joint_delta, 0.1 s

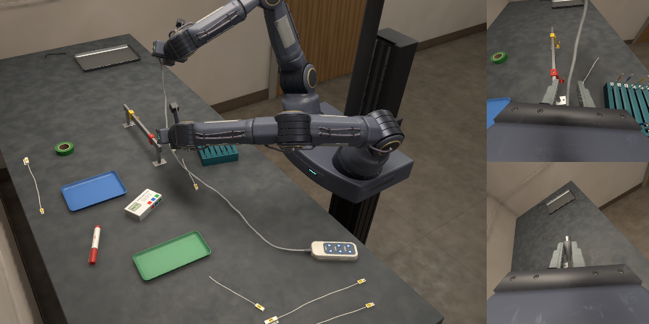R joints -23 24 -33 89 -68 77 -48, 470 -466 297, -4 -84 -53, -90 26 -34, 15. L joints -13 77 34 52 6 45 93, 563 -259 119, -8 -84 -54, -98 17 -12, 35. Torso joints 526. Base. Camera 1055 897 990, -45 -64 -62, -83 55 3

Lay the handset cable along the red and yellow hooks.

R500500500500500500500486 L497504499498500497500498 B500500500
